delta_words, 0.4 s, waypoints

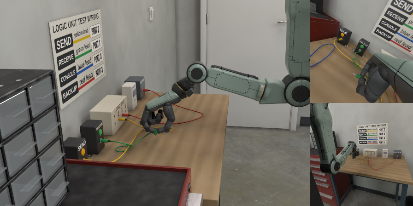R -18 532 1188, -11 98 -14, -98 -9 17, 0, tips 22 45 128, 25 67 131, 8 54 76, -14 52 67. Base. Camera 1438, -1 33 94, 100 4 0

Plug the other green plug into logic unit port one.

R left 6 down 1 away 23 tipaway 1 cw 25 tipleft 1t504521488i505479486m500500500r500500500 B500500500
